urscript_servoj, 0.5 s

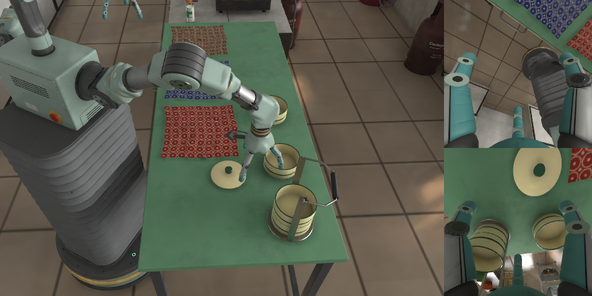R joints 15 129 -70 99 -59 53 136, 146 -677 954, 0 0 -100, 98 -20 0, 142, tips 0 -82 147, 71 41 147, -71 41 146. L joints 119 21 -98 84 -104 118 -68, 507 90 1140, 0 0 -100, 0 -100 0, 142, tips 0 82 147, 71 -41 147, -71 -41 147. Torso joints 347. Base. Camera -576 -898 1847, 61 29 -74, 44 -90 1
servoj([0.2634, 2.2474, -1.2261, 1.7207, -1.0210, 0.9176, 2.3821]) # right
rq_move(0) # right
set_thumb([0.000, -0.082, 0.147]) # right
set_index([0.071, 0.041, 0.147]) # right
set_middle([-0.071, 0.041, 0.146]) # right
servoj([2.0705, 0.3723, -1.7031, 1.4594, -1.8151, 2.0662, -1.1877]) # left
rq_move(0) # left
set_thumb([0.000, 0.082, 0.147]) # left
set_index([0.071, -0.041, 0.147]) # left
set_middle([-0.071, -0.041, 0.147]) # left
set_torso([0.347])
set_base([0.000, 0.000, 0.0000])

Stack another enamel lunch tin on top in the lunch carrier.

servoj([-0.0300, 2.0406, -0.8199, 1.4397, -1.1120, 1.0745, 2.3439]) # right
servoj([2.0705, 0.3736, -1.7020, 1.4620, -1.8148, 2.0660, -1.1857]) # left
set_base([0.000, 0.000, 0.0001])
